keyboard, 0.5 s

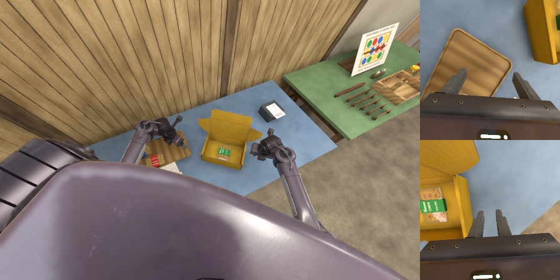R 258 754 321, 6 98 20, 96 0 -27, 22. L -179 761 403, 13 98 16, 77 0 -63, 89. Base. Camera 878, 0 88 48, 100 0 0

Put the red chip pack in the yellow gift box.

L> a90 f24 s40 e17
